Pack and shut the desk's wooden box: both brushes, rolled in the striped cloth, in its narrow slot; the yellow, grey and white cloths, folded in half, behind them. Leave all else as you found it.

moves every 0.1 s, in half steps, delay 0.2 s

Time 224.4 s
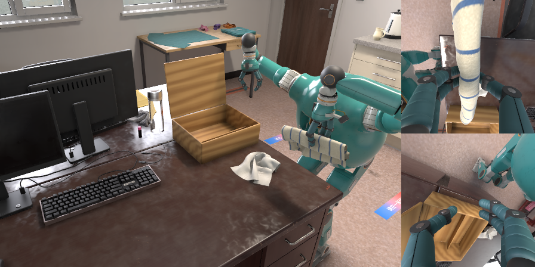C530 R569647619511598483587482454040t500471645i512528646m488528647e582632688 L605640478500600500416500445023t500522645i512481647m488484647e666600439

hold
hold
hold
hold
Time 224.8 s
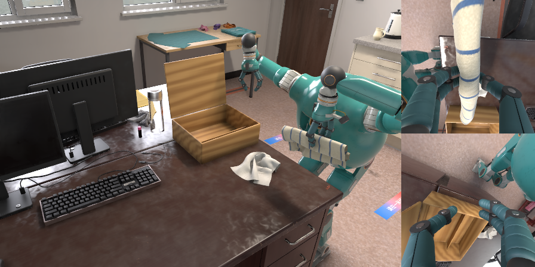C530 R569647618511598484587482454040t500471645i512528646m488528647e582632687 L605640477500600500416500445023t500522645i512481647m488484647e667600439

hold
hold
hold
hold
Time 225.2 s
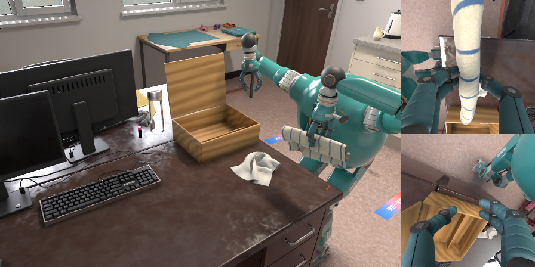C530 R569647618511598484587482454040t500471645i512528646m488528647e582632687 L605640477500600500416500445023t500522645i512481647m488484647e667600439

hold
hold
hold
hold
